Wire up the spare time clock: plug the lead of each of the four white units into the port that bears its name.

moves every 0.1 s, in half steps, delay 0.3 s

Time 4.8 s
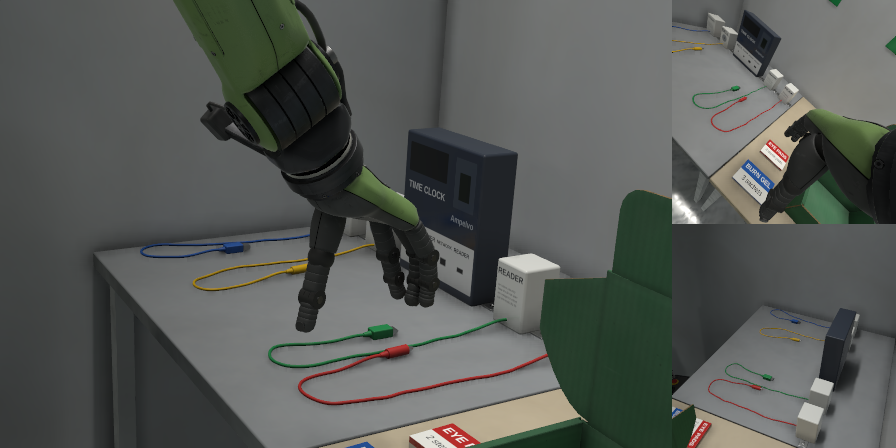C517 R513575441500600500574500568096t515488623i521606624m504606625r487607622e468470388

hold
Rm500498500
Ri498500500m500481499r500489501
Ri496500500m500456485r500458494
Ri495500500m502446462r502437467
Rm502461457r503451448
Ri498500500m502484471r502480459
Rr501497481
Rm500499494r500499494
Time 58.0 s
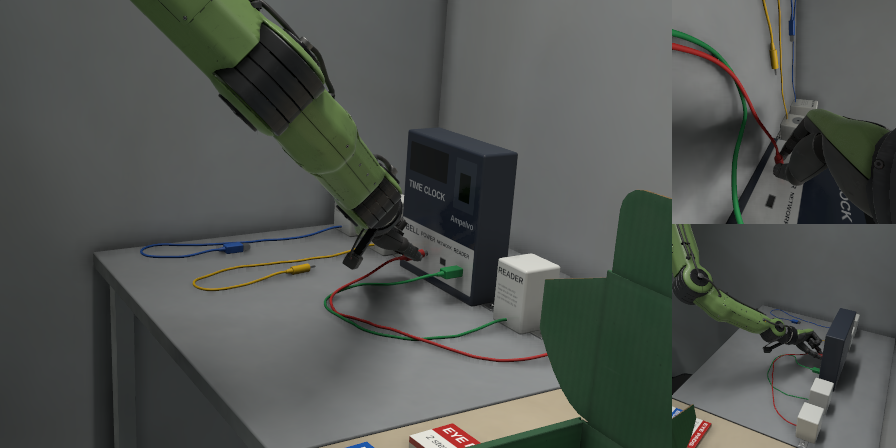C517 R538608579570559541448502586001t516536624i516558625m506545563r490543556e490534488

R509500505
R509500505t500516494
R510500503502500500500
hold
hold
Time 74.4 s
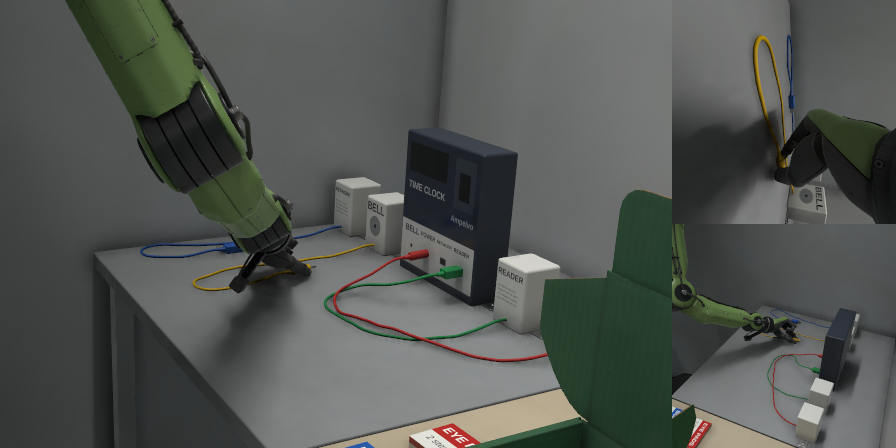C517 R496618585559562551441491580004t512532625i516559627m506543574r490540566e471548482

Rt506524490i505474488r500500497
Rt505525490i505473487m500500497r500500497
R504504496t505523491i505474488m500500497r500500497
R504490496496500500500t505521492i505476489m500500497r500500497
R506472495494500501500t504520493i504477490m500500497r500500497
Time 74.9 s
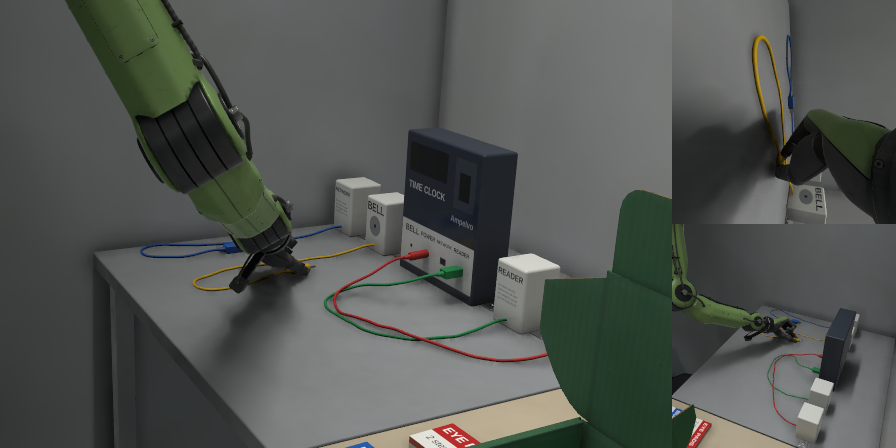C517 R495618585559562551440491580000t512535624i516556627m506543572r490540564e471548483

R510454501492502501500t504517494i503481492m500500497r500501497
R518448502488508499500t503511497i502488496m500500497r500501497
R534448502486512497500t503509498i502490497m500500497
R551456503487514495500t503510497m500500497r500501498
R571474503493512495500i502490497m500501498
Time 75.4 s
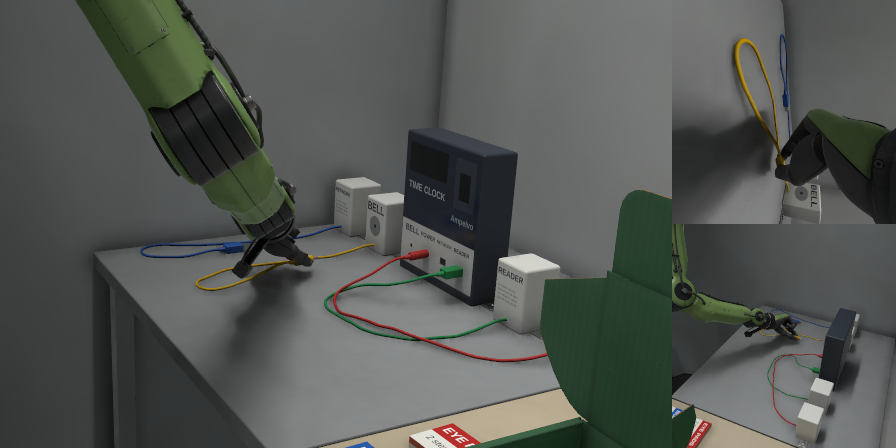C517 R497613585559564548441494581000t512534624i516556626m507544567r490541559e476544481

R585492503500508496500r500501499
R587504501504504496500
R578514500506504495500
R557522502506504495500
R535524506506502495500
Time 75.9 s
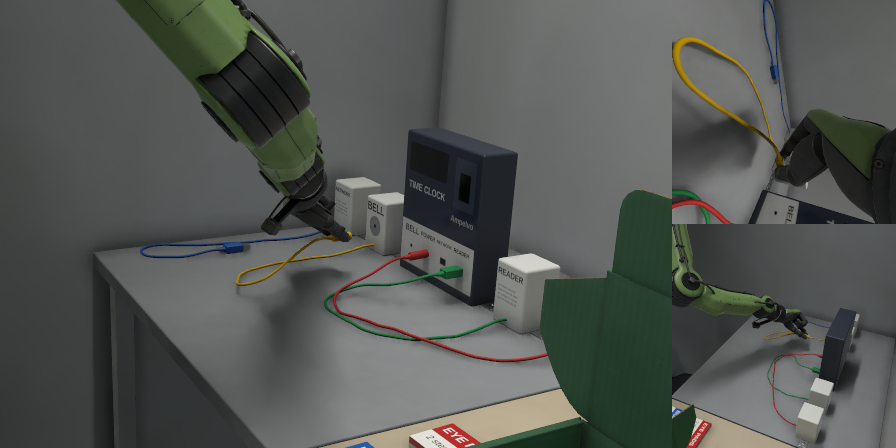C517 R515604585566566537450502587002t513534624i517556627m507544563r490543556e488534484

R523518510506502495500t502509497
R519508510
R511504507502502498500
Ri501491497
hold
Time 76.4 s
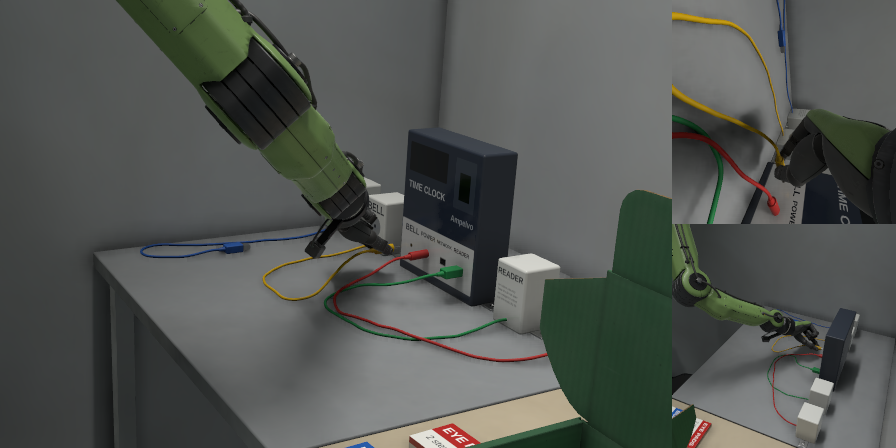C517 R528608586569561538452499588002t513533624i517556626m507545563r490543556e486538490

hold
R504498504502500500500
R509498507504500498500
R509500507
R507500505
R507500505
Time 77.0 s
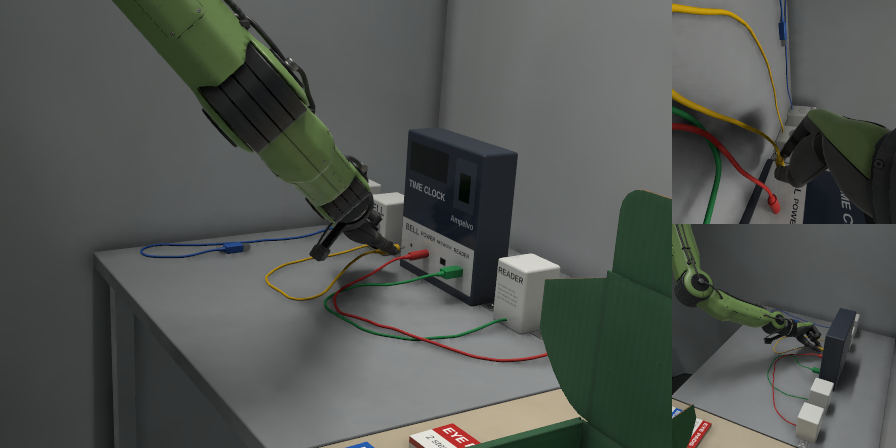C517 R529609587570560539452499588002t513533624i517556626m507545563r490543556e486539491

R506500503502500498500
R508498503
R510496503502502500500
hold
R504498502t502511497i501490496
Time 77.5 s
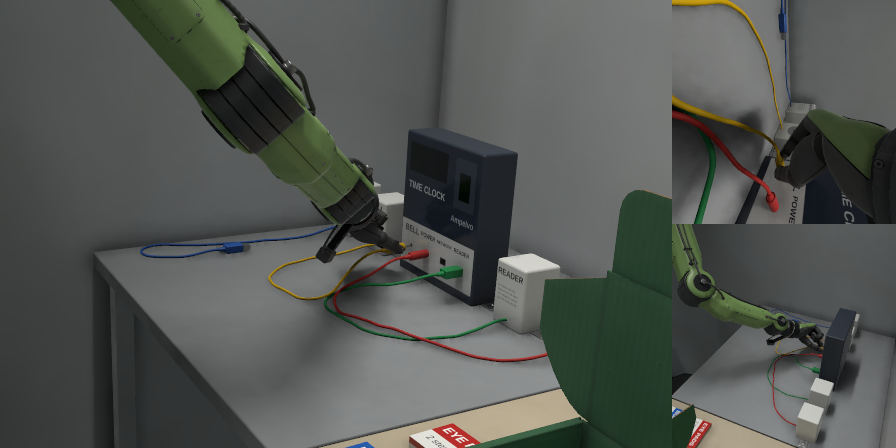C517 R531609588571559539452498588002t513533624i517556626m507545563r490543556e485539493

Rt502513497i501488496
Rt503514496i502487495
Rt503517495i503484494
R506500501t502518494i503482493
R506500503t502519493i502482492m500501499
